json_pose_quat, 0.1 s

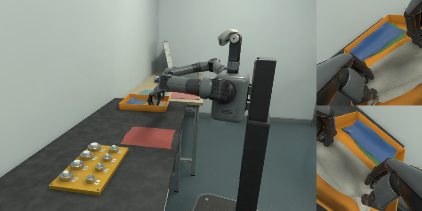R 625 -357 49, -21 0 -98, 94 30 -19, 22, tips 17 28 124, 25 66 124, 6 66 125, -14 66 121. L 598 -189 46, 2 -7 -100, -99 -16 -1, 22, tips 16 -27 124, 25 -66 125, 6 -66 125, -14 -66 121. Base. Camera -72 1352 523, 37 -89 -28, -92 -39 2
{"right": {"position": [0.625, -0.357, 0.049], "rotation": [0.084, -0.591, -0.800, 0.060], "gripper": 0.022, "thumb": [0.017, 0.028, 0.124], "index": [0.025, 0.066, 0.124], "middle": [0.006, 0.066, 0.125], "ring": [-0.014, 0.066, 0.121]}, "left": {"position": [0.598, -0.189, 0.046], "rotation": [0.022, 0.762, -0.646, 0.032], "gripper": 0.022, "thumb": [0.016, -0.027, 0.124], "index": [0.025, -0.066, 0.125], "middle": [0.006, -0.066, 0.125], "ring": [-0.014, -0.066, 0.121]}, "base": [0.000, 0.000, 0.000]}

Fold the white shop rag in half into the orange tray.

{"right": {"position": [0.627, -0.357, 0.051], "rotation": [0.057, -0.593, -0.803, 0.020]}, "left": {"position": [0.601, -0.190, 0.050], "rotation": [0.007, 0.760, -0.648, 0.045], "thumb": [0.017, -0.027, 0.124]}}
